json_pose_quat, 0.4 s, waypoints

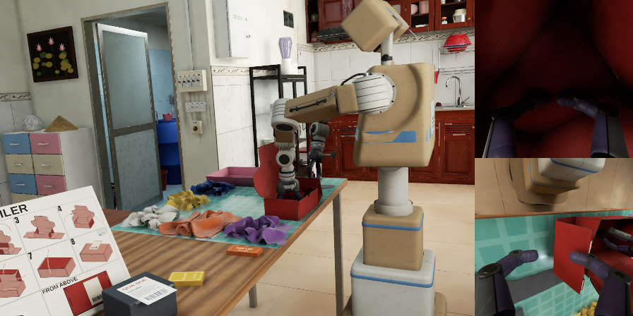R 355 -226 874, 2 42 -91, 4 91 42, 45, tips 0 -31 130, 0 31 131. L 389 -9 798, 5 -16 -99, 70 71 -8, 9, tips 0 13 125, 0 -13 128. Base. Camera -186 1484 1287, 46 -87 -16, -89 -46 -7
{"right": {"position": [0.355, -0.226, 0.874], "rotation": [0.007, 0.023, 0.976, 0.216], "gripper": 0.045, "thumb": [0.000, -0.031, 0.130], "index": [0.000, 0.031, 0.131]}, "left": {"position": [0.389, -0.009, 0.798], "rotation": [0.052, 0.374, 0.924, -0.065], "gripper": 0.009, "thumb": [0.000, 0.013, 0.125], "index": [0.000, -0.013, 0.128]}, "base": [0.000, 0.000, 0.000]}

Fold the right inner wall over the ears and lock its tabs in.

{"right": {"position": [0.355, -0.181, 0.884], "rotation": [0.002, 0.017, 0.976, 0.216], "gripper": 0.046, "index": [0.000, 0.031, 0.132]}, "left": {"position": [0.386, -0.010, 0.792], "rotation": [0.049, 0.373, 0.924, -0.070], "gripper": 0.013, "thumb": [0.000, 0.016, 0.130], "index": [0.000, -0.014, 0.130]}}
